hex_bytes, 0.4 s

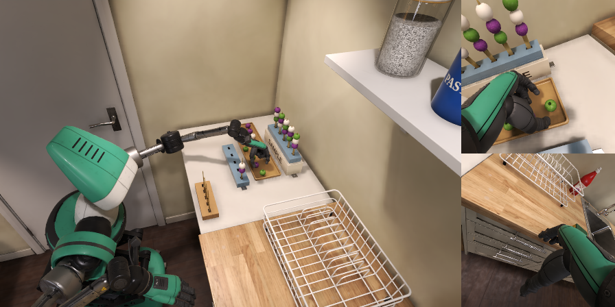R -171 896 354, 0 100 0, 100 0 8, 96, tips 15 -12 123, 21 106 124, 4 106 125, -13 107 122, -28 104 102. L 145 952 982, 12 94 -32, -93 0 -36, 32, tips 15 -14 125, 15 -79 126, 6 -44 74, -9 -40 66, -21 -39 60. Base. Camera 988, 0 67 74, 100 0 0

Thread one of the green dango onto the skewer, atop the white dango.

8008008008008008000008008008008008008008008008008008008008008008008217BC8357E3809818ABD800800800800800800800800800800800800800800800800800800
